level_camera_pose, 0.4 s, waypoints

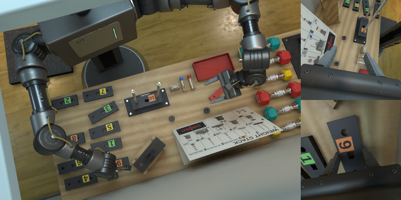R -181 1295 -100, -1 100 0, 24 0 -97, 56. L 260 1025 224, -62 77 -18, -28 0 96, 72. Base. Camera 1311, 0 98 18, 100 0 0
R455824225499600500524500403056 L565756306438577482472500596072 B500500500

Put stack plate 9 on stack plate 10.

R456817223500600500498500400046 L565756306439577482472500596072
